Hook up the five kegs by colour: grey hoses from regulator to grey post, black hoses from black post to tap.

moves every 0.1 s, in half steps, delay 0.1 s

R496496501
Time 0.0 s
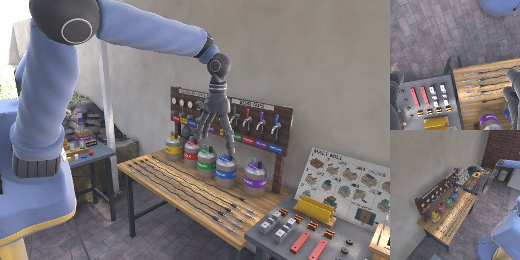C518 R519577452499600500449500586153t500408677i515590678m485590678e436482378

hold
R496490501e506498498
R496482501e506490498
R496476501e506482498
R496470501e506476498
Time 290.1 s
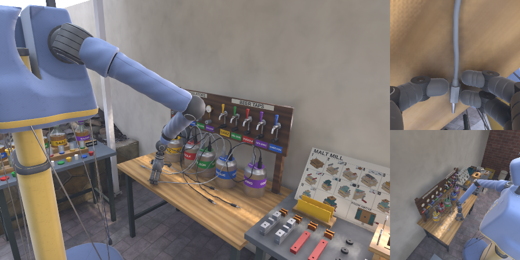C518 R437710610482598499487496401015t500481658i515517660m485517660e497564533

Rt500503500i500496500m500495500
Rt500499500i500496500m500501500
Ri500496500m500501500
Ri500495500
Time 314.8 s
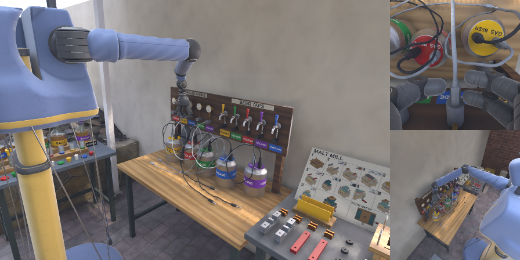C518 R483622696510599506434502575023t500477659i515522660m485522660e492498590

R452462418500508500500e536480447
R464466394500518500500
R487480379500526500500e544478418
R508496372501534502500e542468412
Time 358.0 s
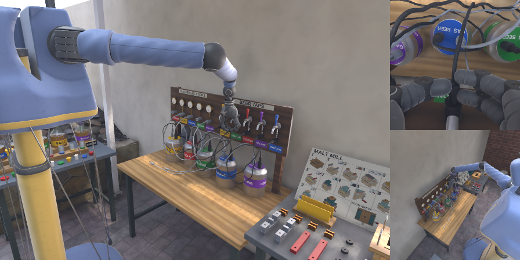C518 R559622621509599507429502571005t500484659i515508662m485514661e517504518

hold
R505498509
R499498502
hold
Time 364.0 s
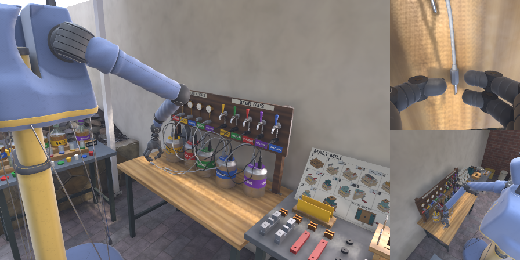C518 R422699675487598512421496439023t500477659i515521660m485521660e478557584

R498546501499484498500e475514522
R498548501500488500500
R498538501500494500500
R500518500
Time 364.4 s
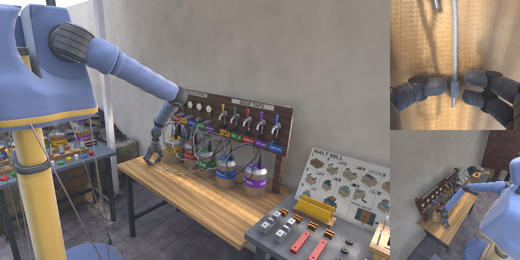C518 R422708675486598510426496433023t500477659i515521660m485521660e475560587

hold
hold
Rt500505500i500495500m500495500
R498500501
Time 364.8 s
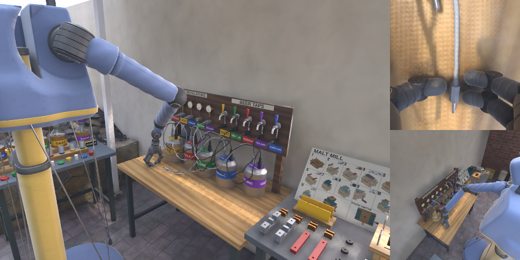C518 R422710675486598510426497433022t500477659i515521660m485521660e473561587

Rm500495500
Rt500503500i500496501m500495500
Rt500503500i500496501m500495500
Rt500500499i500496501m500499500
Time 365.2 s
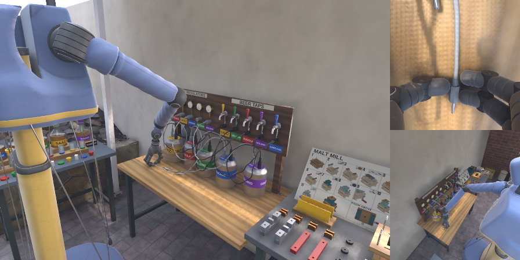C518 R422710675486598510426497433012t500482659i515516660m485516660e473561587

Rt500498499i500495500m500501499
Ri500495500
Rt500499500i500495500
Ri500495500
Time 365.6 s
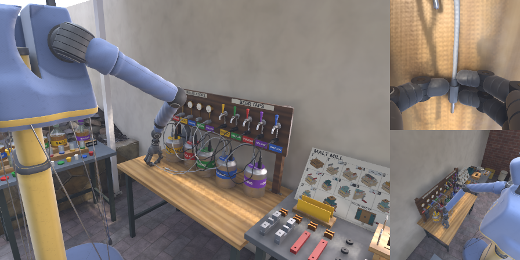C518 R422710675486598510426497433011t500480658i515511660m485516660e473561587

Ri500495500
Rt500506498i500497499m500497499
Rt500515492i500491494m500489495
Rt500523486i500485490m500483491
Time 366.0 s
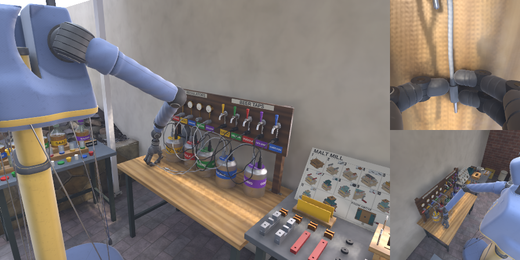C518 R422710675486598510426497433009t500481658i515508660m485516660e473561587

Rt500522486i500483489m500482490
Rt500518489i500485491m500485492
Rt500518489m500484492
Rt500521487i500483489m500482490
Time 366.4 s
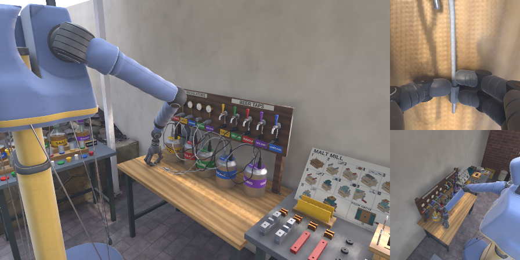C518 R423710675486598510426497433006t500484658i515509660m485515660e473561587

Rt500523485i500481488m500480489
Rm500480488
hold
R496482499i500480488
R495448497
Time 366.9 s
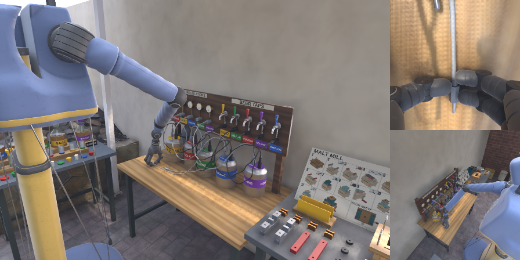C518 R422710675486598510426497433006t500484658i515509660m485515660e473561587

R481418485t500520487i500482489m500481490
R459406460t500518489i500484490m500483491e540454482
R443402450500506500500t500520487i500482489m500482490e538458480
R444394460500520500500t500523485i500480488m500480488e532462482
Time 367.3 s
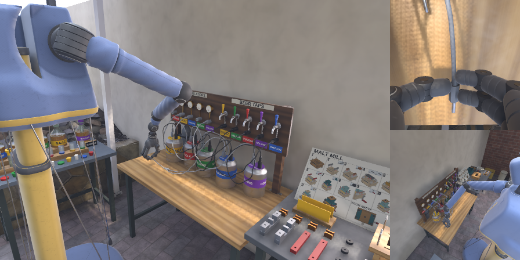C518 R417692669487598511426497433006t500484658i515509661m485515661e481553583

R464394490498536501500t500524484i500479487m500479487
R489398526498550501500
R511406549500556500500i500479486m500478487
R517410557499558498500t500524483
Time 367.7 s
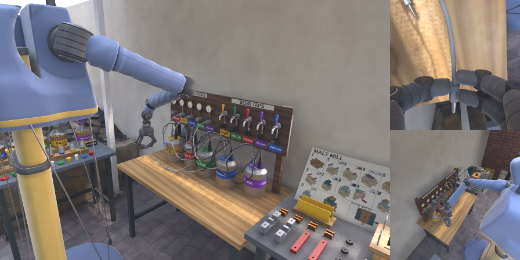C518 R412670670491598515409498459005t500484659i515509661m485515661e486546581

R518410559499560498500e492464536
R517412557499558498500
R518408559499558498500
R517410557499558498500e481438556
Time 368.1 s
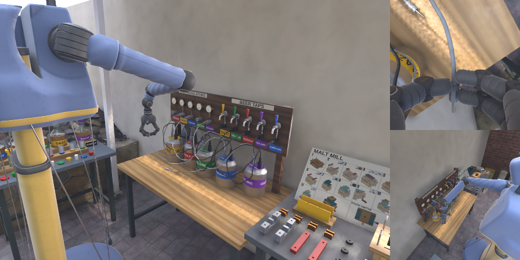C518 R417650683499598518400499503005t500484659i515509661m485515661e485538587

R518410559499558496500e478394573
R518412559499558496500e470368580
R525414568499560498500e463384572
R536418577499558498500e456408563
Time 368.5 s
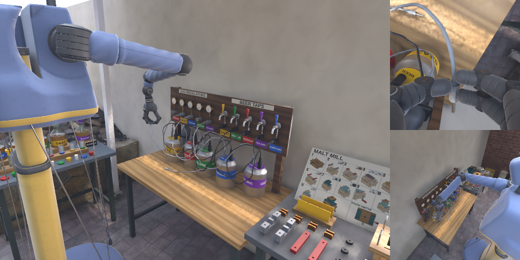C518 R422631696509598516411501546005t500484659i515509661m485515661e481518601

R551442581498548499500e455432553
R565472585498532499500e454466547
R565496577499516498500e462498534
R553508557e475512520
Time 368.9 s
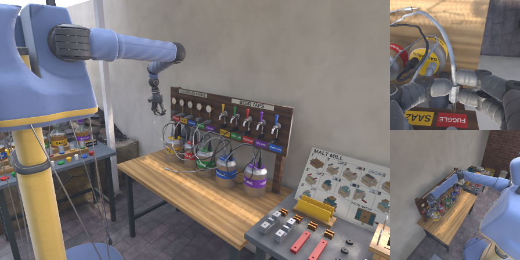C518 R435621715514599510430502572005t500484659i515509661m485515661e471502613

R533510534e483512513
R512504513
Rt500523484i500480487m500479487
R497496497502500499500t500520487i500482489m500482489
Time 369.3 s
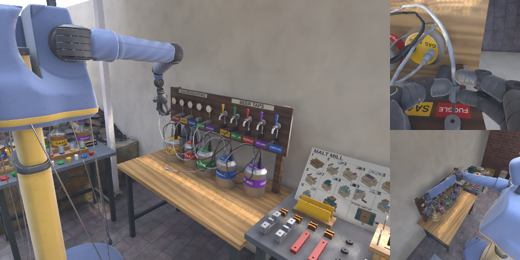C518 R441623721514598510431502572005t500484659i515509661m485515661e467503617

R498498499t500518488i500484490m500483490
hold
R506498507t500518489
R517494516
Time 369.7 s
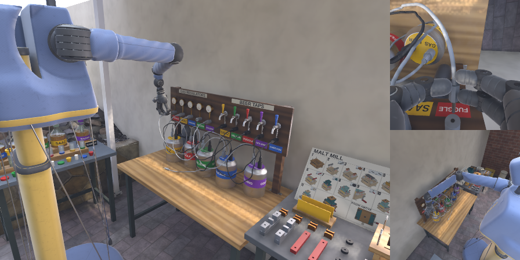C518 R441623722514598511431502572006t500484659i515509661m485515661e467503617

R517494516
R510496512
R505498509
R505498509
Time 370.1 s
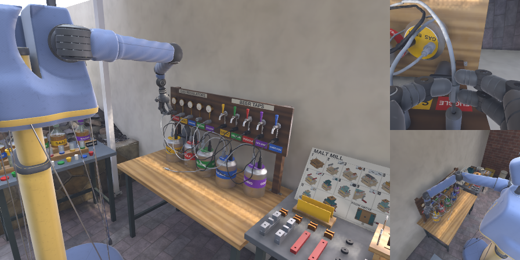C518 R445622725514598511431502572006t500484659i515509661m485515661e466503618

R504498505t500520486i500482488m500482489
Rt500518489i500484490m500484491
hold
hold
R504498505
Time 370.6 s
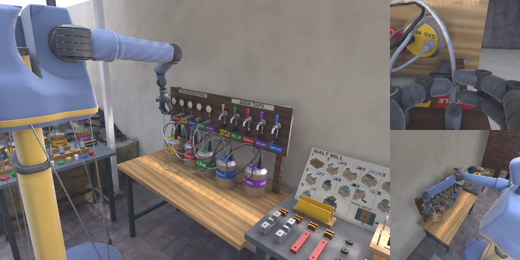C518 R446622726514598511431502572006t500484659i515509662m485515661e465503618

R510498512t500520487i500482488m500482489
R515498514t500522485i500480487m500480488
R520498519t500524483i500478486m500478487
R523498522
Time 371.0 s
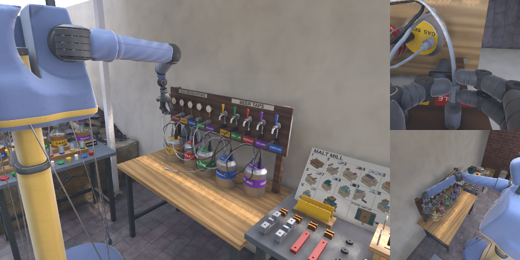C518 R448622728514598511431502572005t500484659i515509661m485514661e464504619

R526498525
R526500525i500478486
R520502519
hold
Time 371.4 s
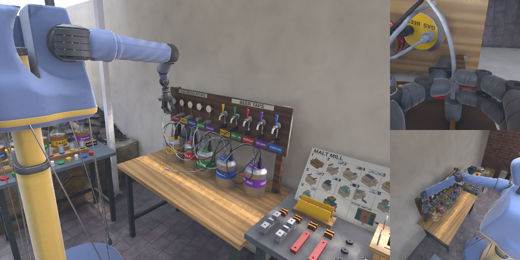C518 R450622731513599510431502572006t500484659i515509661m485514662e462504621

hold
R503502503
R499502496
R496502495
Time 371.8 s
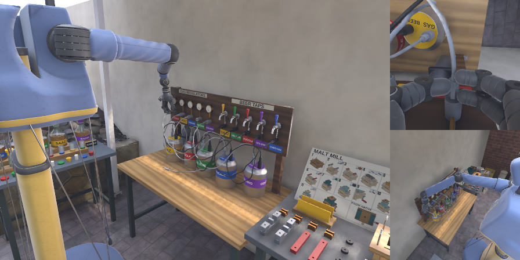C518 R451622731514598511431502572006t500484660i515509661m485514662e462504621

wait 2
Rt500523484i500481488m500481487
Rt500512492i500493494m500491492
Rt500498498i500507499m500503497
Rt500493499i500512500m500507498
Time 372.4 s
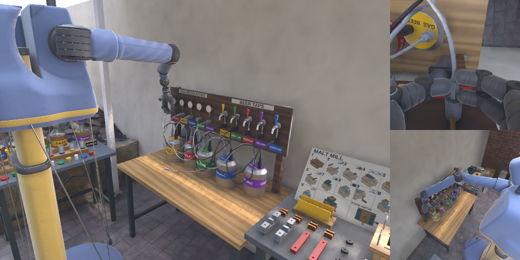C518 R451622731514598511431502572006t500484659i515510660m485515662e462504621

Rt500492501i500513501m500508499
Rt500493501
Rt500498500i500504500m500503500
Ri500500499m500499500
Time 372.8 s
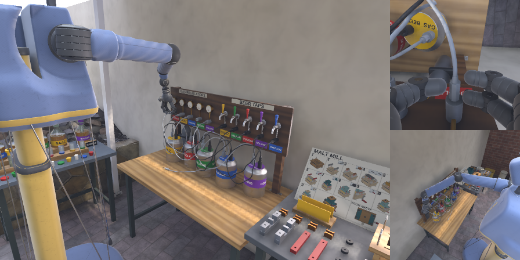C518 R451622730514598511431502572024t500476659i515522660m485522660e463504620

Ri500499500m500499500
Ri500499500
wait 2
R494496495
R490494495
R493494496
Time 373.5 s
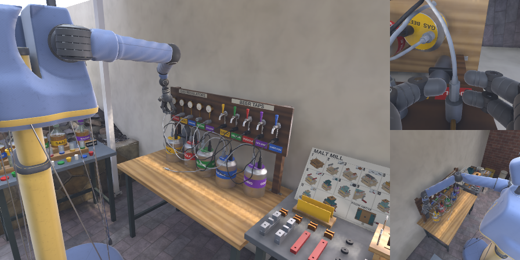C518 R450622730514598511431502572023t500477658i515522660m485522660e463504620

hold
hold
R498498499
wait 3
R497496497
hold
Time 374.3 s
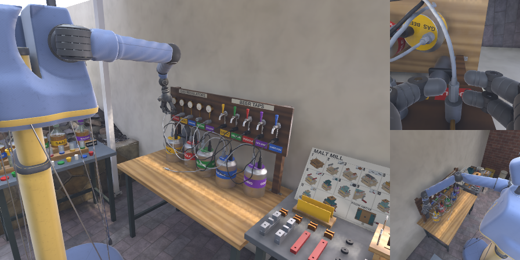C518 R450622730514598511431502572023t500477658i515522660m485522660e463504620

hold
hold
Rt500505500i500495500m500495500
hold
Ri500495500m500495500
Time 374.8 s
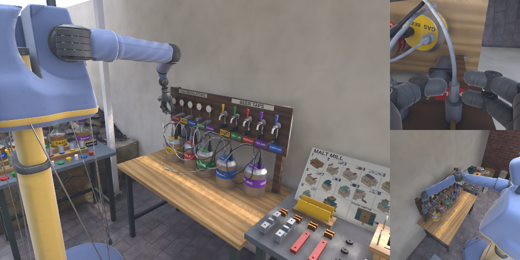C518 R450622729514598511431502572019t500479658i515520660m485520660e464504620

Rt500503500i500495500m500495500
Rt500503500i500495500m500495500
Rt500503500i500495500m500495500
Rt500499500i500495500m500499500
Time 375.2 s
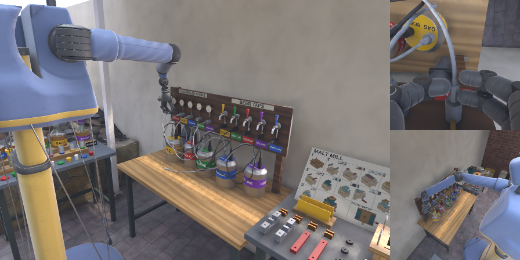C518 R449622729514598511431502572010t500483659i515514660m485515660e464504620

Ri500495500
R498498499i500495500m500500499
Rt500509496i500495497m500492496
Rt500516491i500490493m500487493
Rt500515492
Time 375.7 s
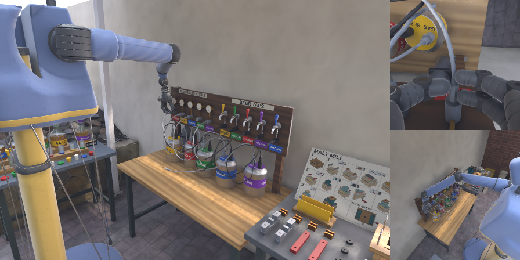C518 R449622729514598511431502572007t500483658i515509660m485514660e463504620

Rm500486493
Rt500515491i500489493
Rt500516491m500485493
Rt500516490
R498500499t500517490i500488492m500484492
Rt500517489i500487491m500483491
hold
R501500504
R507500510t500518488i500486491m500482491
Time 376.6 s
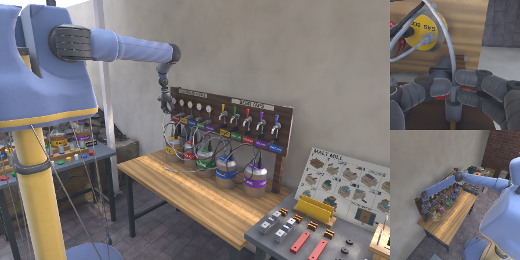C518 R449621729514598511431502572006t500484659i515509661m485515661e464504620

R512500513
R515500514t500520487i500485490m500482490
R515500514
hold
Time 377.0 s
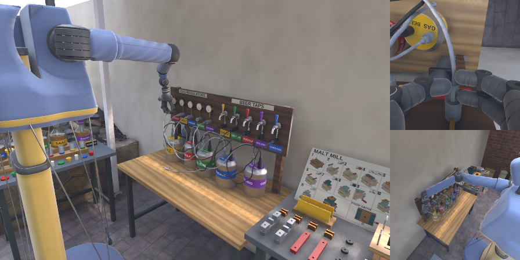C518 R450621730514598511431502572006t500484659i515509660m485514661e462504621

R510500512t500521486i500484490m500480490
R503500503e497494503
R500500500
Rt500522485i500483489m500479489
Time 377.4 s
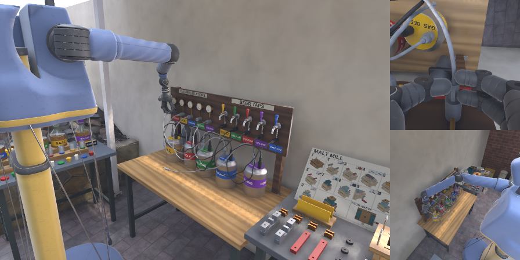C518 R450621730514598511431502572006t500484659i515509660m485514661e462503621

hold
Rt500523484i500482488m500478488
hold
Rt500521485i500485489m500481489
Rt500511493i500495495m500491494
Rt500498499i500508499m500503498
Rt500493501i500513500m500507500
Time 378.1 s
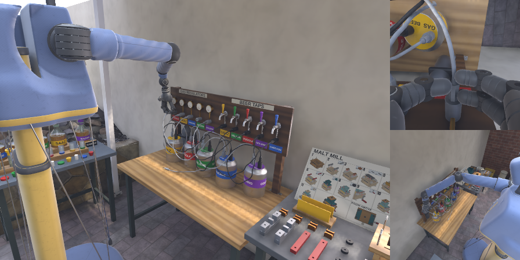C518 R450621730514598511431502572006t500484659i515509660m485514661e463503620

Rt500492501i500514501m500508500
Rt500493501i500509501
Rt500498499i500503500m500502500
hold
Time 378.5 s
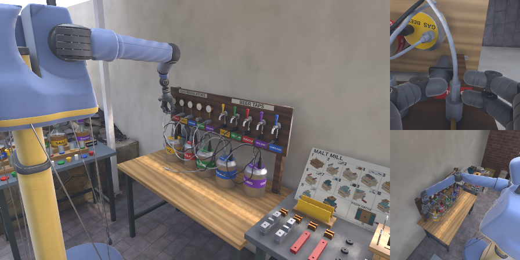C518 R451622730514598511431502572023t500477659i515522660m485522660e463503620

Ri500499500
hold
hold
R475482478
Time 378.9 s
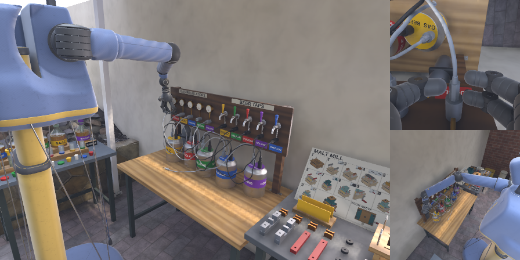C518 R450622730514598511431502572023t500477658i515522660m485522660e463503620

R453468454500498500500
R443462427500490500500
R436468406500480500500
R442480396500468500500e557480447
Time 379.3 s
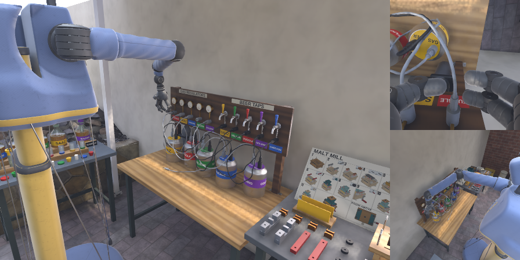C518 R440616718514598513427502568023t500477658i515522660m485522660e470499615

R450494388498458501500e559482440
R455506384498450501500e561490433
R459518385498446501500
R470540392498446501500
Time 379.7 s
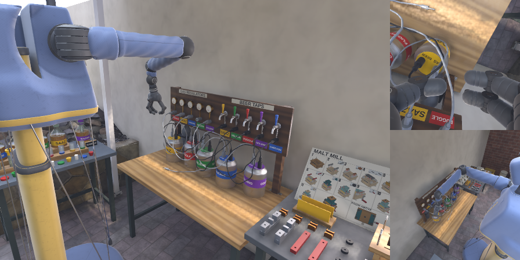C518 R430615694510598517409502541023t500477658i515522660m485522660e483495601

R480558398498444501500
R491574407498444501500
R497586415498446501500e541546435
R504594424501448502500e532546440
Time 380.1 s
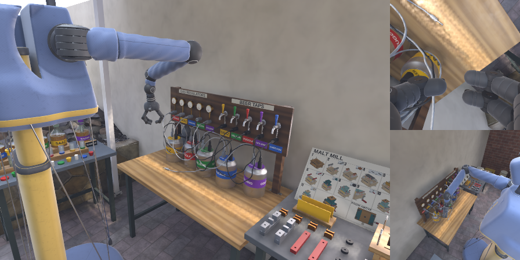C518 R426629672502598519400502499023t500477658i515522660m485522660e494500587

R508598429501450502500
R511600432500450500500
R511602434500450500500
R512600436501452502500e517550451
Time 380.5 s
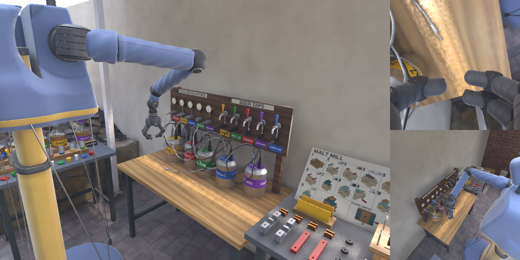C518 R428652656494598519408502461023t500477658i515522660m485522660e500511575

R516600437501452502500e511546459
R521602446502452499500e505544469
R531604464502456499500e500544479
R543602491500466500500e492562486
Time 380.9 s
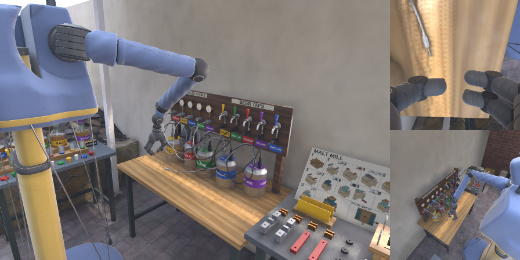C518 R433675644487598516428502431023t500477658i515522660m485522660e502522567

R554592521502478499500e487592471
R557574535500488500500e483592472
R552552541500496500500
R544540543
